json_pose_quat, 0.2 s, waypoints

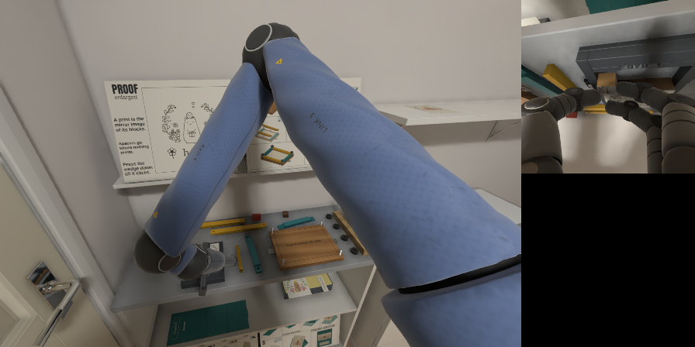R 661 -8 38, 61 -19 -77, 29 96 -1, 11, tips 0 -21 159, 15 20 160, -15 7 159. Base. Head -16 28. Camera 144 -26 641, 85 -24 -47, -27 -96 0
{"arm": {"position": [0.661, -0.008, 0.038], "rotation": [0.336, 0.138, 0.930, -0.054], "gripper": 0.011, "thumb": [0.000, -0.021, 0.159], "index": [0.015, 0.020, 0.160], "middle": [-0.015, 0.007, 0.159]}, "base": [0.000, 0.000, 0.000], "head": [-0.271, 0.485]}

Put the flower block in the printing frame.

{"arm": {"position": [0.661, -0.008, 0.034], "gripper": 0.000, "thumb": [0.000, -0.017, 0.157], "index": [0.015, 0.014, 0.158]}}
